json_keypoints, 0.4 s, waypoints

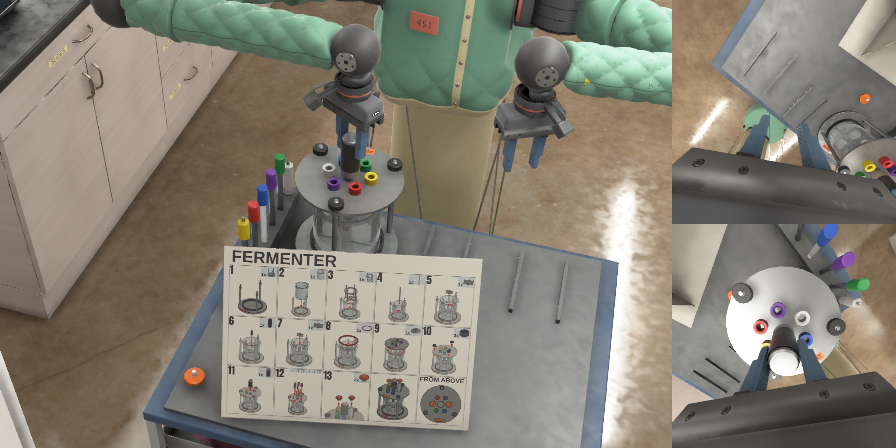R 602 -97 268, 0 0 -100, -53 -85 0, 37. L 587 213 290, 0 0 -100, 46 -89 0, 40. Base. Camera 1897 184 1304, -71 -17 -68, -25 97 2
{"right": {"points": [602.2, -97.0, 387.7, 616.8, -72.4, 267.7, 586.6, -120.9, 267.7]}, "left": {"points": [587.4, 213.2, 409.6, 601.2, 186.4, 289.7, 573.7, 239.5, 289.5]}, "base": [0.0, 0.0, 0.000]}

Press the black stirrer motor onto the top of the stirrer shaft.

{"right": {"points": [602.3, -97.0, 373.9, 606.6, -88.0, 253.9, 595.9, -105.0, 253.9]}, "left": {"points": [587.9, 213.2, 409.4, 601.6, 186.4, 289.5, 574.1, 239.5, 289.4]}}
